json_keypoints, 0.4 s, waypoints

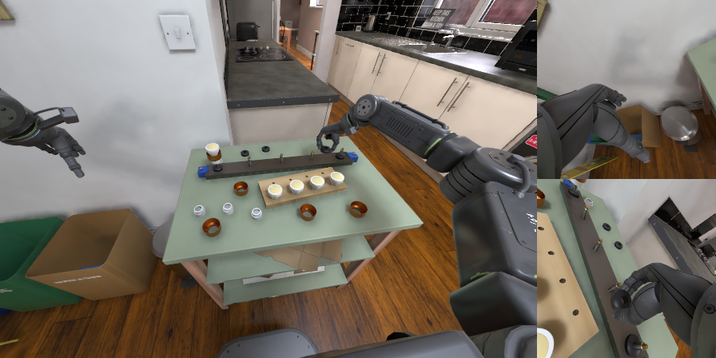R 654 -309 102, -1 0 -100, 82 57 -1, 29, tips 13 18 104, 19 60 106, 5 60 105, -8 35 48, -18 35 43. L 527 380 222, 0 0 -100, -88 -48 0, 81, tips 13 10 103, 18 -89 104, 3 -90 105, -11 -90 102, -24 -88 86. Base. Head -9 44. Camera 135 -12 490, 70 -11 -70, -15 -99 0
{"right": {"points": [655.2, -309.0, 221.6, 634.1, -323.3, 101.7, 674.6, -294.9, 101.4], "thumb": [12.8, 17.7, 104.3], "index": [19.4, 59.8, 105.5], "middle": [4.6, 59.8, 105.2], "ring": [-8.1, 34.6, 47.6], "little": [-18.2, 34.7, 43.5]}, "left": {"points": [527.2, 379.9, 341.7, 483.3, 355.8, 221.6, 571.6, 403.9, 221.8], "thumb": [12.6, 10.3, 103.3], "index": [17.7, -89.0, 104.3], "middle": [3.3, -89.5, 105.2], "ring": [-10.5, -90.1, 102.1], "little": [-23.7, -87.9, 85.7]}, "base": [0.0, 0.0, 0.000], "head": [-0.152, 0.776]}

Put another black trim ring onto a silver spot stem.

{"right": {"points": [689.7, -276.2, 207.8, 674.7, -285.3, 87.8, 704.8, -267.9, 87.8], "thumb": [13.6, 29.6, 101.7], "index": [18.9, 54.2, 103.9], "middle": [5.4, 54.1, 103.1], "ring": [-8.6, 35.1, 47.0], "little": [-18.2, 35.7, 42.5]}, "left": {"points": [527.2, 380.3, 341.6, 483.2, 356.1, 221.5, 571.6, 404.2, 221.6]}, "head": [-0.154, 0.776]}
